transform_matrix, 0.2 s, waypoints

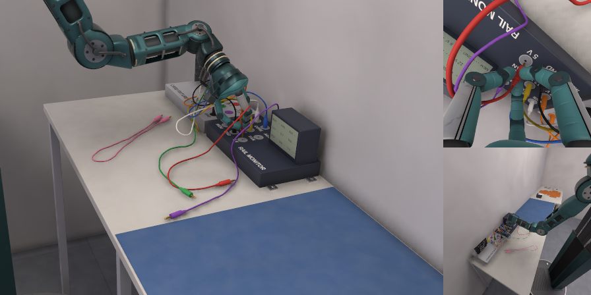R 488 -308 86, 26 -32 -91, 36 91 -21, 8, tips 0 -11 152, 11 6 151, -11 6 152. Base. Camera -589 -1072 677, 71 54 -45, 63 -77 6
matrix: -0.897 0.361 0.257 0.488 0.275 0.908 -0.315 -0.308 -0.347 -0.212 -0.914 0.086; gripper: 0.008; thumb: 0.000 -0.011 0.152; index: 0.011 0.006 0.151; middle: -0.011 0.006 0.152
base: 0.000 0.000 0.000

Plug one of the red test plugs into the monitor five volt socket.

matrix: -0.895 0.368 0.252 0.489 0.279 0.903 -0.325 -0.309 -0.347 -0.221 -0.911 0.084; gripper: 0.000; thumb: 0.000 0.000 0.146; index: 0.000 0.000 0.144; middle: 0.002 -0.002 0.144
